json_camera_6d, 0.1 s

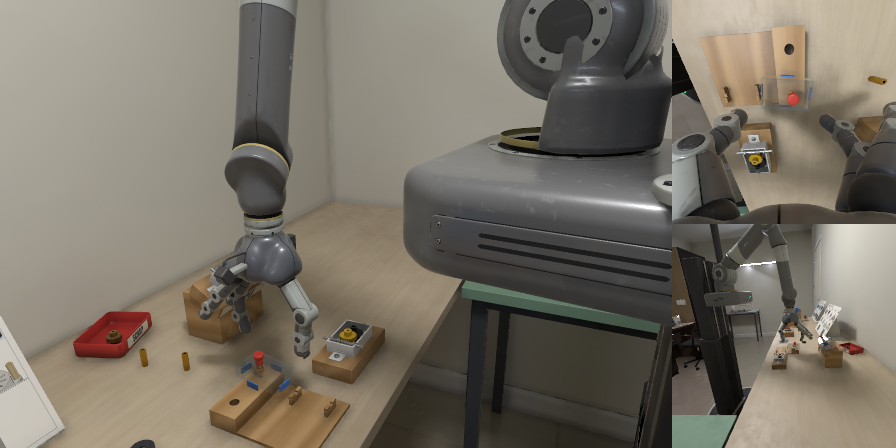R -105 177 772, 2 95 31, -82 -16 55, 100, tips 0 -63 176, 30 124 157, 0 60 178, -30 125 157. Base. Camera 512, -3 -95 -31
{"arm": {"position": [-0.105, 0.177, 0.772], "rotation": [-0.569, 0.268, -0.777, -0.822, -0.164, 0.545], "gripper": 0.100, "thumb": [0.000, -0.063, 0.176], "index": [0.030, 0.124, 0.157], "middle": [0.000, 0.060, 0.178], "ring": [-0.030, 0.125, 0.157]}, "base": [0.000, 0.000, 0.000]}

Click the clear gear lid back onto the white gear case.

{"arm": {"position": [-0.119, 0.186, 0.765], "rotation": [-0.580, 0.268, -0.770, -0.815, -0.172, 0.554], "gripper": 0.100, "thumb": [0.000, -0.063, 0.176], "index": [0.030, 0.124, 0.157], "middle": [0.000, 0.061, 0.178], "ring": [-0.030, 0.124, 0.157]}, "base": [0.000, 0.000, 0.000]}
